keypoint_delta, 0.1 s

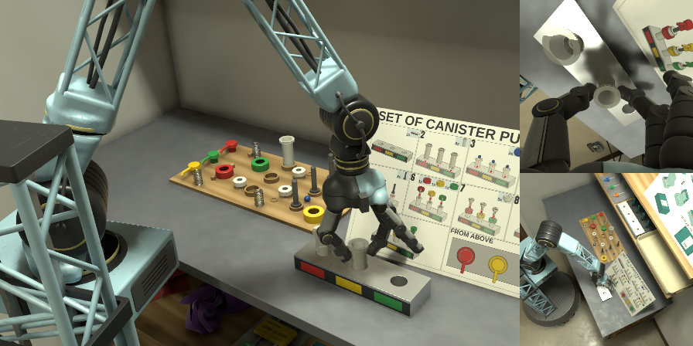R 119 706 966, 4 100 0, 99 -4 17, 29, tips 0 -26 176, 30 95 176, 0 26 177, -30 105 172. Camera 1637, -5 48 88, 100 10 0

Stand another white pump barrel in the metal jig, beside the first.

R500500500481501497519499503t500488500i500517491m500511500r500509494
